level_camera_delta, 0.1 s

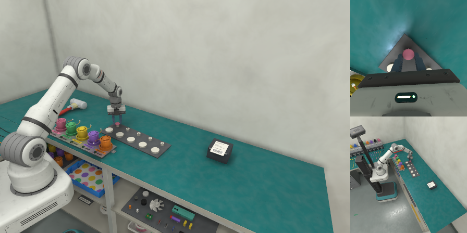R -331 769 1258, 0 100 0, 96 0 28, 32. Base. Camera 807, 3 48 87, 100 -7 0

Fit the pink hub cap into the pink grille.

R500500500500500500468 B500500500
